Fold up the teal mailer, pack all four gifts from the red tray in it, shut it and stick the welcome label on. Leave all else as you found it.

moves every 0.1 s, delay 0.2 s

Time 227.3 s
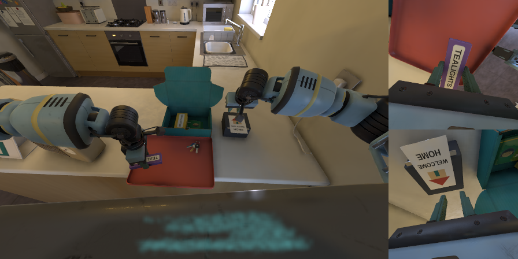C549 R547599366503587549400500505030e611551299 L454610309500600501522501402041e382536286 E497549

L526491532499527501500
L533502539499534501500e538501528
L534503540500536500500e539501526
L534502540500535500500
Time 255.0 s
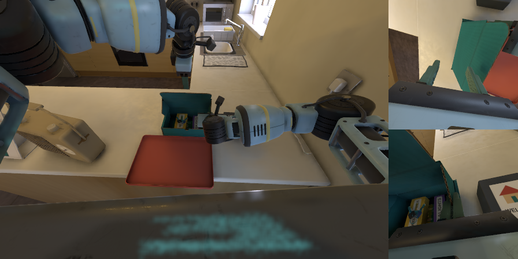C549 R520602364505548588600501493002e591556309 L494568372502594534494534406060e437510300 E497549

L498515480
L499518483
L500522487
L500526493
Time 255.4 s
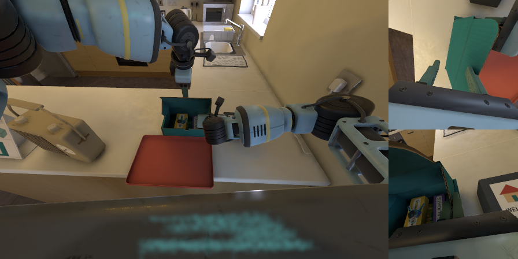C549 R520603364505548587600501494003e591557309 L494573364502594535495535407060e432508299 E497549

L500529499
L501527506
L501524513
L501523519
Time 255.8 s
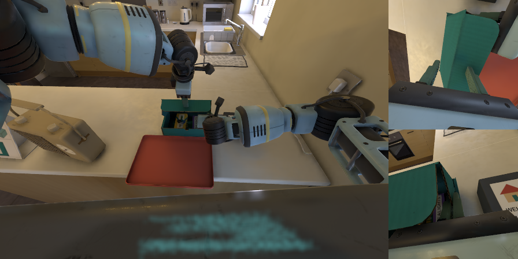C549 R520603365505548587600500494002e591557309 L494582363502594534495534406060e432511300 E497549

L500525524
L501519523
L500505513501500500496
L499500495496500500500
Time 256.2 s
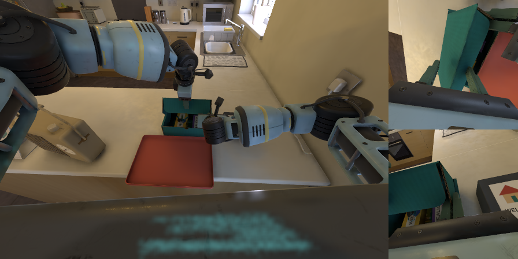C549 R520603365506548587600500493002e590556308 L494589370502594533495533406061e436519303 E497549

L499497480489499500496
L499492477485499501500
L499488481485499501497
L500491489490500500500
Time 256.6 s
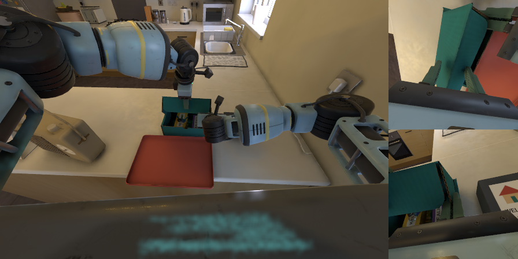C549 R520603365506549587600500493002e590556309 L494587365501598519495520402053e436519303 E497549

hold
hold
hold
R500500499500499501513 L500504500497500501500
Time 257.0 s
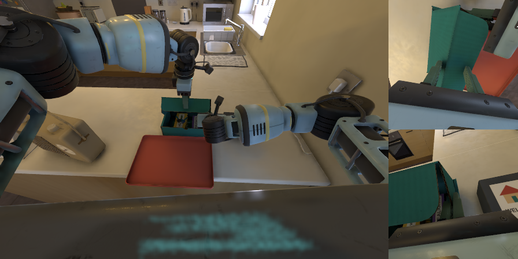C549 R520603365506549587600500493002e590556309 L494585362501599511495511401050e437519303 E497549

R500499497 L499507499494501501500
R499493486 L500507499495501500500
R500487475
R507485473497501501500
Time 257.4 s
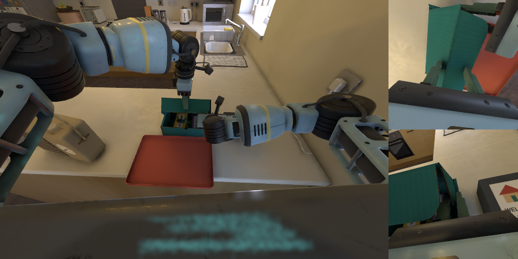C549 R519602362505549587600500494015e591556309 L493587361501600505494505400050e439522304 E497549

R518489476492501501500
R532496482485500500500e534485486
R541500490479499501514e544482479
R537502511477497506500e544485476
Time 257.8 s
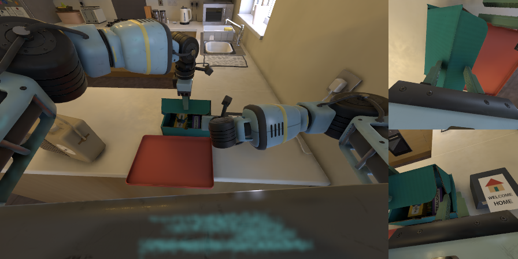C549 R527597352505559581600501494015e600552305 L494587362501600505494505400050e439522304 E497549

R527503531478494511527e534490479 L499502500501500500500
R521502542480493514500e522493485 L499503499
R517501544481493515513 L499502499501500500500
R508505543483494513500 L500502499502500500500
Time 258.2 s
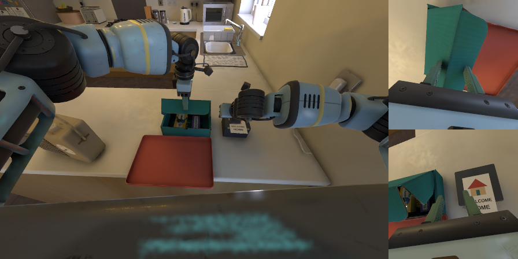C549 R540598362490581558599513500045e614547297 L493587361501600506494506400050e438522304 E497549

R496510542485495511510 L500502499
R484514539488495509500 L500502499501500500500
R478516537490496507509 L499502499
R478516533492497505500 L499502499501500500500
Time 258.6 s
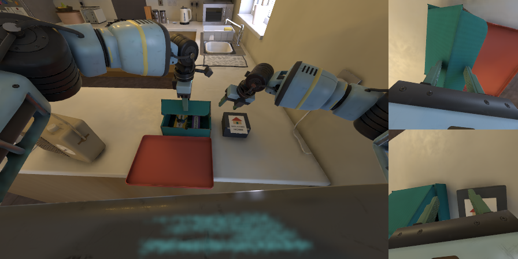C549 R539601379471588536595531503067e607550302 L493588361501600508494508401050e437521304 E497549

R480514527493497504500
R481512524494498504500 L500502500501500500500
R478514520495498503504 L500502499
R472517515496498502500 L500502499501500500500
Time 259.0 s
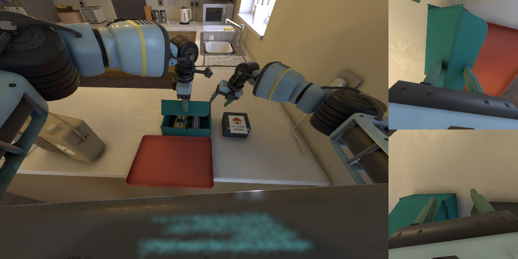C549 R531607392462589525592539503076e587554310 L493588361501600510494510401050e436521304 E497549

R465520509497499502500 L500502499501500500500
R459522501 L500502499501500500500
R460520496 L500502499501500500500
R477512497
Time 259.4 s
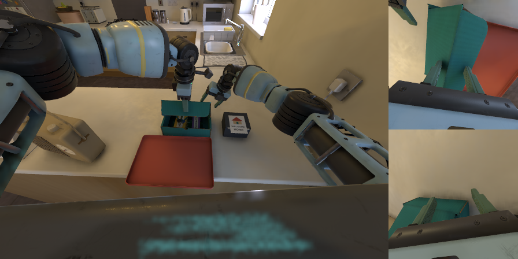C549 R516615396458589519591542503080e565558313 L493589360501599511494511401050e436520304 E497549

R494504499
L500501500
hold
hold
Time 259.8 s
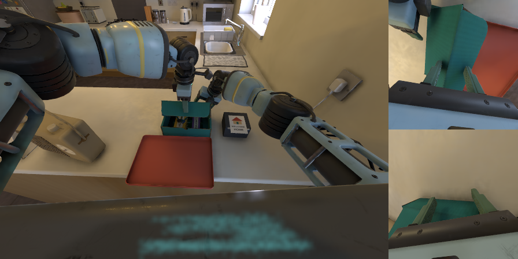C549 R510619395459589520591541503080e560560313 L493589360501599512494512401050e435520304 E497549

hold
R501500501
hold
hold
R499500497 L500502500501500500500e500496498
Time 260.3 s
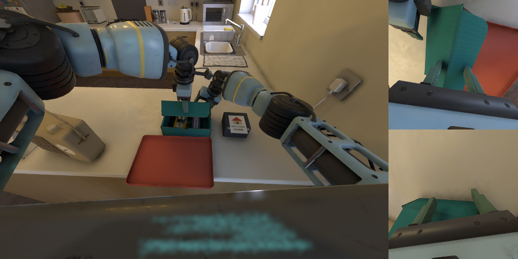C549 R510619395459589520591541503080e560560313 L493589360501599512494512401050e435520304 E497549

R499500492 L500504499503500500500
R500500490500499500500 L500505499503500500500
R499501490 L500506499503500500500
L500509500506500500500
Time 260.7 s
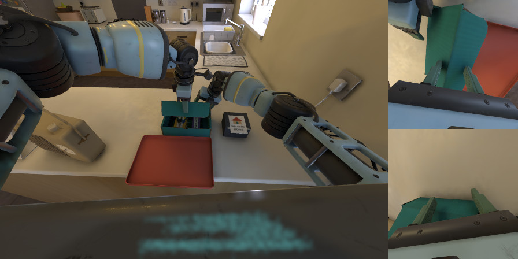C549 R510619393459589520591541503080e566560313 L493590360501599515494515401050e435519303 E497549

R499501498 L500513501508500499500
L500516501507500499500
L499517502505500500500
L500518503504500500500
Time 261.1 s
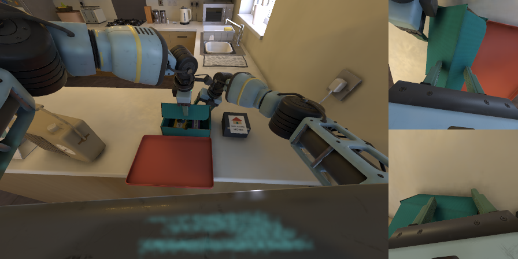C549 R510619391459589520591541503080e568560313 L493594360502597523495524403051e433518303 E497549

L500518502505500500497
L499516500508500500500
L499515497512500499500
L499513495514500499500e498494498
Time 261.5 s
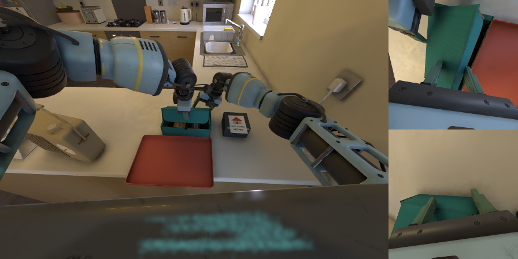C549 R510619391459589520591541503080e568560313 L493600360502595531495531405048e433519303 E497549

L499510494514500499500e497498499
L500506495509500499500e497501500
L500502498503500500503
hold
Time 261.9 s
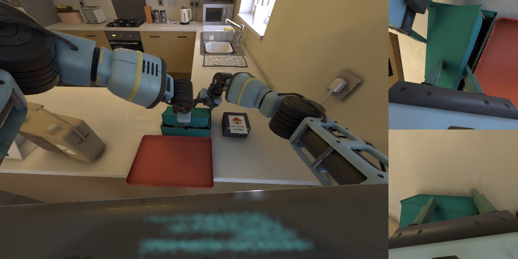C549 R510619391459589520591541503080e568560313 L493605358503587549495549413048e431517303 E497549

hold
L500501501500500500497
hold
L500501501500500500496
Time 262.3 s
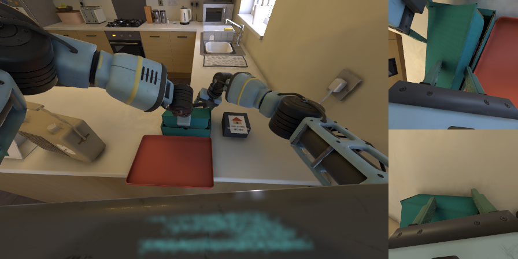C549 R510619391459589520591541503080e568560313 L493605358503587550495550414052e431517303 E497549

hold
hold
L500503496494500500512
L499505493488500501519
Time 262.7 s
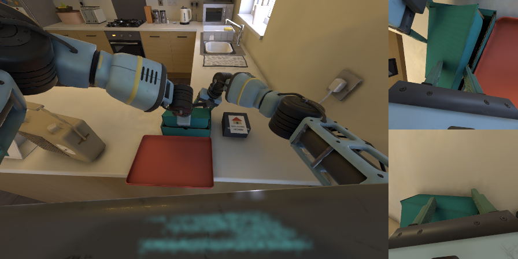C549 R510619391459589520591541503080e568560313 L493605358503586550495550414048e431517303 E497549

L499507492487500501500
L499508494490500500504
L500512493494500500500
L500515494
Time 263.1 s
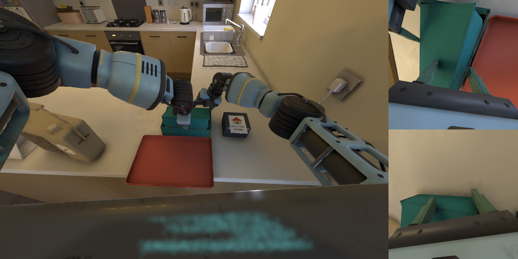C549 R510619391459589520591541503080e568560313 L493607355502593538495538408069e431520303 E497549

L500515495
L500515496
L500515498
L500514498
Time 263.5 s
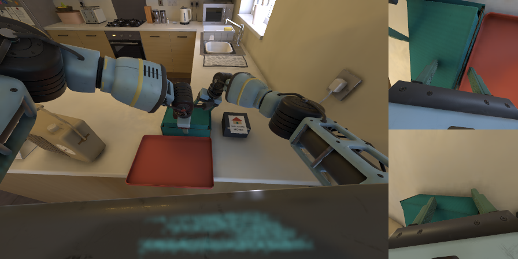C549 R510619391459589519591541503080e568560313 L493612353502594535495535406069e431523304 E497549

L500508499
hold
hold
R509481502 L499481499
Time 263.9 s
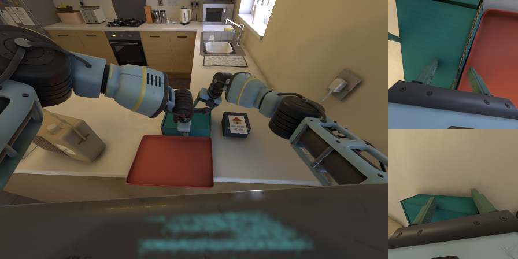C549 R510619391459589520591541504080e568560313 L493616353502594535495535407069e432525305 E497549

R518461505 L498460499
R523451505 L491451500499500500500
R522458498500499499500 L481459497498500500500e480475488
R523466488503494493500 L469466496497500500500e471478487
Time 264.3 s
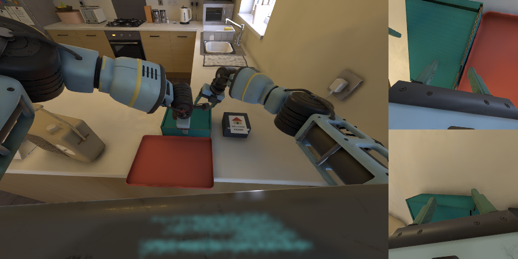C549 R515607393459589520591541504080e573554313 L492605353502594535495535406069e427517302 E497549

R524473476506489485500 L461470495496500501500
R526483465508486480500 L457474493495500501500
R526483459510483478500 L456472493496500500500
R526487455509482477500e534474485 L456474493495500500500
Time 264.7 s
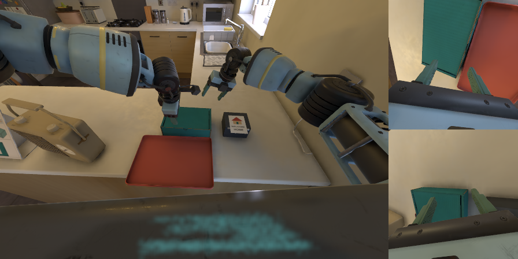C549 R525594385470593522595527516080e589544310 L478591350502595530494530405069e413509295 E497549

R526489456509483477500 L455475494495500501500
R524493458509483477500 L455474494495500501500
R523500459510482476496 L455475494495500501500
R519505462510482476500 L456474494496500500500
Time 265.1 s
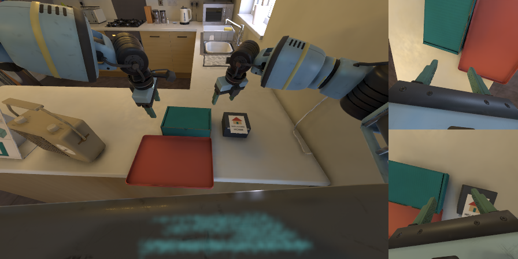C549 R536588367495595532591491541080e602535304 L459579348502597524494524403069e397507287 E497549

R517510464510482475496 L459476494496500500500e477496479
R515515465510481474500 L474485496
R513519466511481475496 L491495499
R512520468511481475500 L499500501499500501500
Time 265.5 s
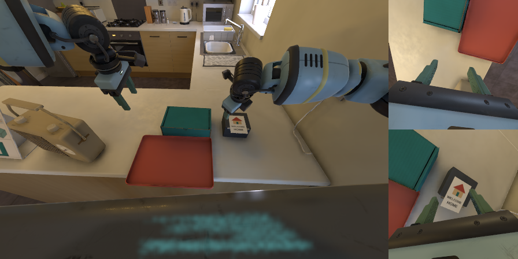C549 R544591351518586548567453558072e607532301 L441568346502598518493518402069e388506278 E497549

R511521468510481475496e487502507
R510520468510482475500e482505510
R509518469510483477496e479509512
R505512480506489486500
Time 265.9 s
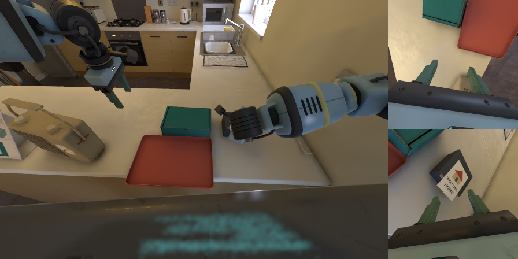C549 R549599337531567568526425561064e602533304 L440568346501598517493517402069e388506278 E497549

R502504493502496495496 L501500500
hold
hold
hold
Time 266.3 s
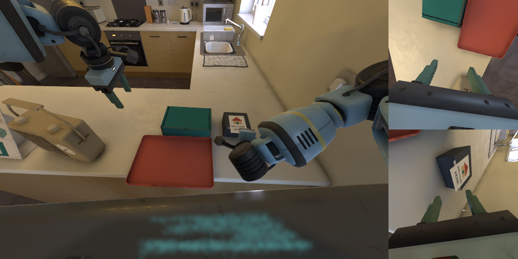C549 R551603330532555577504418557056e598535306 L440568346501598517493517402069e388506279 E497549

hold
E508500
R500500501500500500497 E532500
R500500500500500500497 E565500
E595500
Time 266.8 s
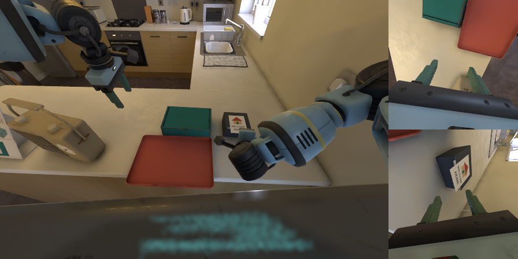C549 R552603329533556576506418557056e599535304 L442568347502598517492517402069e389506281 E498549

E611500
E606500
E582500
hold
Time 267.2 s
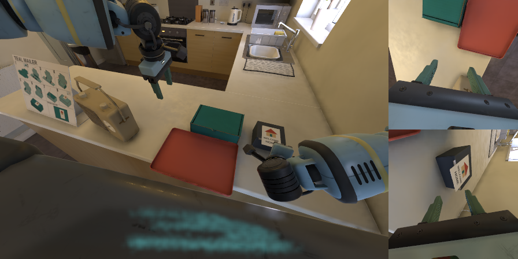C549 R586603302560556558527418551053e620535262 L490568360508598515455517412069e416506319 E520549

hold
hold
R500500501
hold
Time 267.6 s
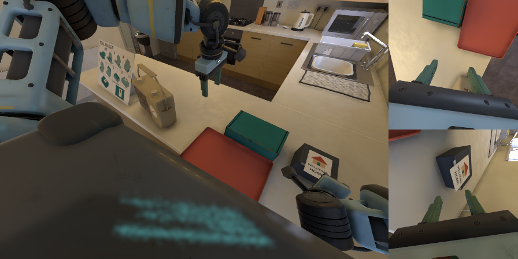C549 R600603282571556543537418544053e624535235 L519568359511598513437517424069e438506335 E532549

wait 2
E495500
E474500
E442500
E408500
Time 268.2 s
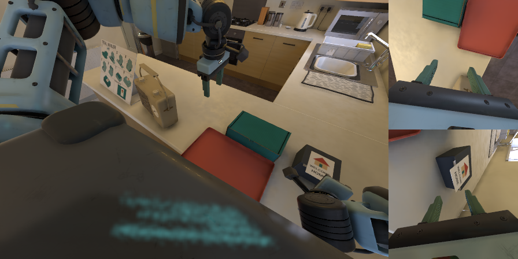C549 R599603283570556544537418544053e624535236 L518568359511598513438517424069e437506335 E532549

E386500
E381500
E395500
E426500
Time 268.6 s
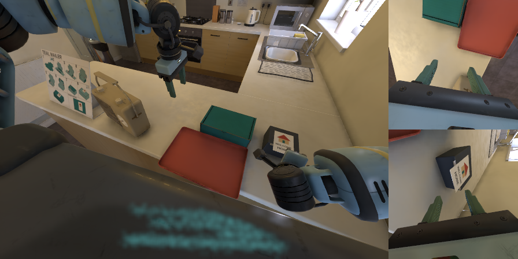C549 R573603315549556567518418555053e613535281 L469568357505598516470517406069e403506304 E510549

hold
hold
hold
hold
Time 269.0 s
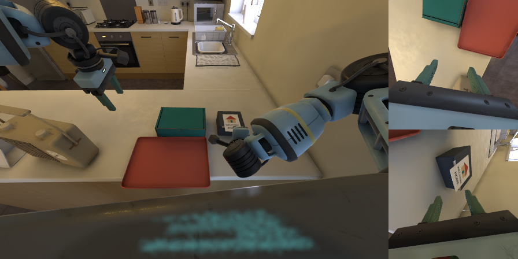C549 R543603334526556579500418558053e592535313 L432568341500598517500517402069e385506270 E492549

hold
hold
R500501502
R499507512
R499512523
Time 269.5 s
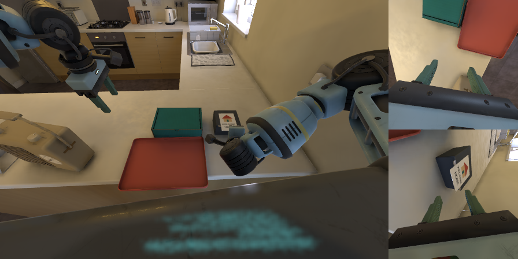C549 R542603334525556579500418558053e591535314 L430568340500598517501517402069e384506269 E492549

R499512528
R499508526
R499503523
R499500520
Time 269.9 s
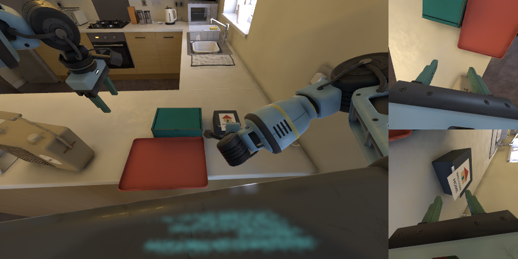C549 R542608345526556579500418558053e592537314 L430568340500599517501517402069e384506269 E492549

R499499512
hold
hold
R500500500501500500496
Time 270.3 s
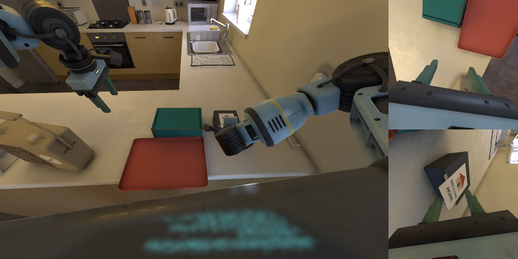C549 R541608350526556579500418558053e592536314 L430568340500598517501517402069e384506269 E492549

hold
R500500500500500500496
hold
R500500500500500500496
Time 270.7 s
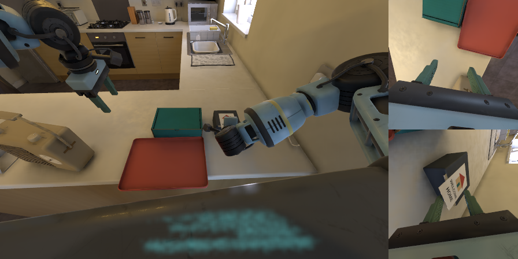C549 R541608350526555579500418557046e592537314 L430568340500598517501517402069e384506269 E492549

hold
R500500500500500500496
hold
R500500500500500500496
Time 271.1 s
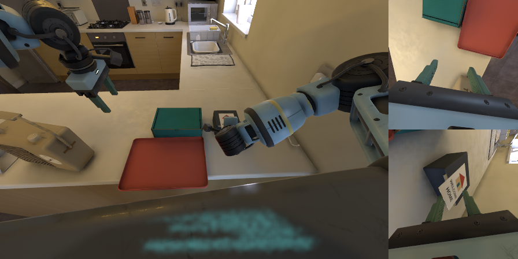C549 R541608350526555579500418557038e592537314 L430568340500598517501517402069e384506269 E492549

hold
R500500500500500500496
hold
R500500500500500500496
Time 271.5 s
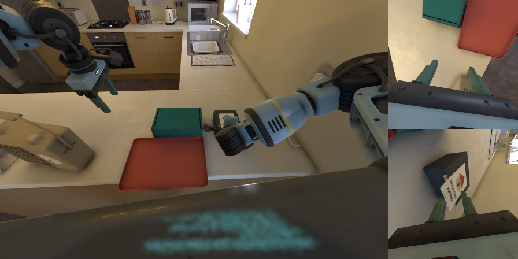C549 R541607350526555579500418557030e592536314 L430568340500598517501517402069e384506269 E492549

hold
R500500500500500500496
hold
R500500500500500500496
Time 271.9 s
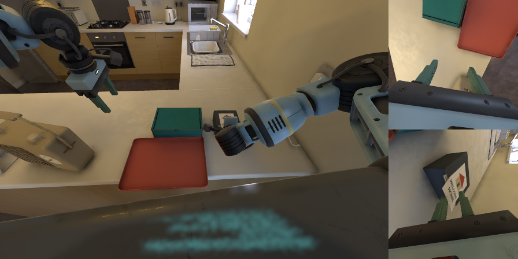C549 R541607350526555579500418557022e592536314 L430568340500598517501517402069e384506269 E492549

hold
R500500500500500500496
hold
R500500500500500500496
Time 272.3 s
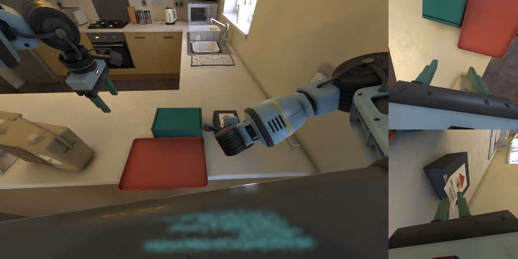C549 R541607350526555579500418557014e592536314 L430568340500598517501517402069e384506269 E492549

hold
R500500500500500500497
hold
R500500500500500500497
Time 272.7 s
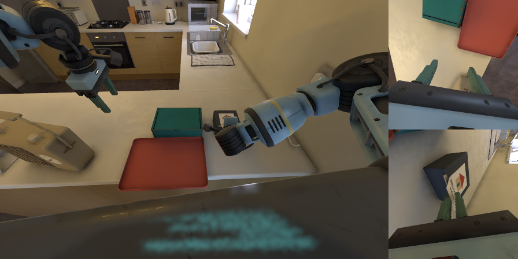C549 R541607350526555579500418557005e592536314 L430568340500598517501517402069e384506269 E492549

hold
R500501499
hold
R500501499
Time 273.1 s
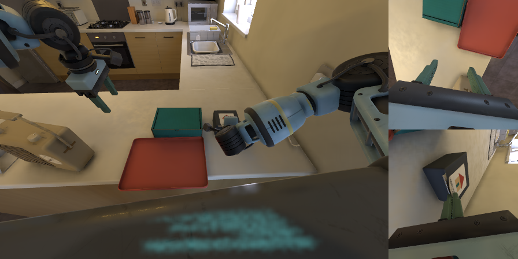C549 R541607351526555580500418557000e592536314 L430568340500599517501517402069e384506269 E492549

hold
hold
R500493500e501492499
R500485501e503486497
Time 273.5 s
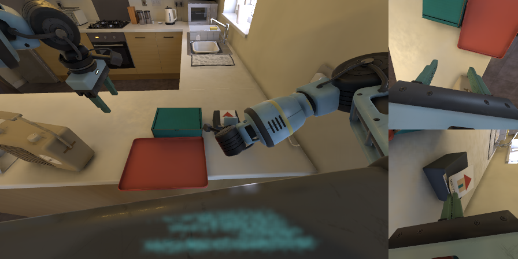C549 R541607350526555580500418557000e592537314 L430568340500599517501517402069e384506269 E492549

R500478502
R500475500
R500470497
R500466495
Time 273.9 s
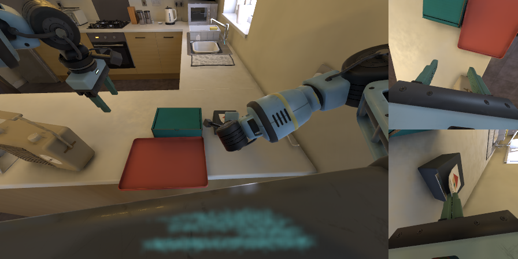C549 R541599351526555579500418557000e594531313 L430568340500598517501517402069e384506269 E492549

R499464494
R497465495
R487474498e490482499
R475484502
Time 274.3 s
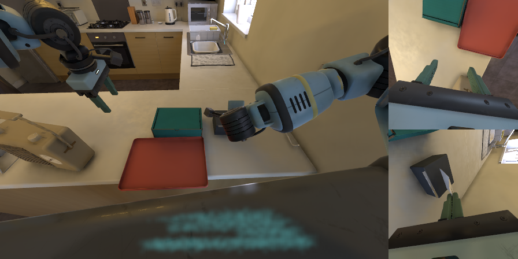C549 R541584348525555579500418557000e597523309 L430568340500598517501517402069e384506269 E492549

R464493507
R458500509
R454503510
R454502510
